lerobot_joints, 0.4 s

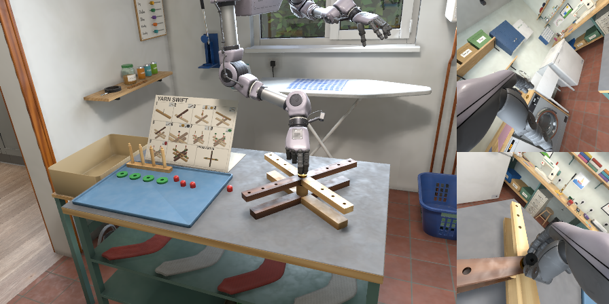R joints -3 2 78 -34 -62 77, 415 -375 121, 1 1 -100, 44 -90 -1, 23, tips 15 28 124, 22 65 125, 5 65 125, -12 42 56, -28 39 51. L joints -32 61 139 13 -36 27, 419 318 436, 42 2 -91, -80 47 -36, 96, tips 15 12 123, 26 -105 124, 5 -106 125, -16 -106 122, -40 -102 103. Torso joints 730. Base. Camera 886 -1393 691, -56 72 -41, 81 58 -7
{"right_j1.pos": -2.7, "right_j2.pos": 2.3, "right_j3.pos": 78.2, "right_j4.pos": -34.4, "right_j5.pos": -62.3, "right_j6.pos": 77.3, "right_grip.pos": 23, "right_thumb_x.pos": 14.9, "right_thumb_y.pos": 27.5, "right_thumb_z.pos": 123.9, "right_index_x.pos": 22.0, "right_index_y.pos": 64.6, "right_index_z.pos": 125.0, "right_middle_x.pos": 5.0, "right_middle_y.pos": 65.5, "right_middle_z.pos": 125.0, "right_ring_x.pos": -11.7, "right_ring_y.pos": 42.2, "right_ring_z.pos": 56.3, "right_little_x.pos": -27.6, "right_little_y.pos": 39.5, "right_little_z.pos": 51.2, "left_j1.pos": -31.8, "left_j2.pos": 60.8, "left_j3.pos": 138.7, "left_j4.pos": 12.5, "left_j5.pos": -35.7, "left_j6.pos": 27.4, "left_grip.pos": 100, "left_thumb_x.pos": 15.0, "left_thumb_y.pos": 12.0, "left_thumb_z.pos": 123.1, "left_index_x.pos": 25.9, "left_index_y.pos": -105.4, "left_index_z.pos": 124.4, "left_middle_x.pos": 5.0, "left_middle_y.pos": -106.2, "left_middle_z.pos": 125.3, "left_ring_x.pos": -16.1, "left_ring_y.pos": -106.3, "left_ring_z.pos": 121.7, "left_little_x.pos": -39.7, "left_little_y.pos": -102.0, "left_little_z.pos": 103.2, "t1.pos": 729.7, "forward.pos": 0.0, "left.pos": 0.0, "turn_left.pos": 0.0}

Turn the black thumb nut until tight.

{"right_j1.pos": 12.2, "right_j2.pos": 0.0, "right_j3.pos": 60.9, "right_j4.pos": -33.8, "right_j5.pos": -88.9, "right_j6.pos": 118.2, "right_grip.pos": 8, "right_thumb_x.pos": 17.0, "right_thumb_y.pos": 47.8, "right_thumb_z.pos": 117.4, "right_index_x.pos": 21.2, "right_index_y.pos": 53.1, "right_index_z.pos": 121.4, "right_middle_x.pos": 5.0, "right_middle_y.pos": 54.8, "right_middle_z.pos": 120.3, "right_ring_x.pos": -11.5, "right_ring_y.pos": 41.4, "right_ring_z.pos": 56.9, "right_little_x.pos": -27.4, "right_little_y.pos": 39.5, "right_little_z.pos": 51.1, "left_j1.pos": -32.0, "left_j2.pos": 61.0, "left_j3.pos": 138.7, "left_j4.pos": 12.4, "left_j5.pos": -35.5, "left_j6.pos": 27.8, "left_grip.pos": 100, "left_thumb_x.pos": 15.0, "left_thumb_y.pos": 11.9, "left_thumb_z.pos": 123.1, "left_index_x.pos": 25.9, "left_index_y.pos": -105.4, "left_index_z.pos": 124.4, "left_middle_x.pos": 5.0, "left_middle_y.pos": -106.2, "left_middle_z.pos": 125.3, "left_ring_x.pos": -16.1, "left_ring_y.pos": -106.3, "left_ring_z.pos": 121.7, "left_little_x.pos": -39.7, "left_little_y.pos": -102.0, "left_little_z.pos": 103.2, "t1.pos": 729.7, "forward.pos": 0.0, "left.pos": 0.1, "turn_left.pos": 0.0}
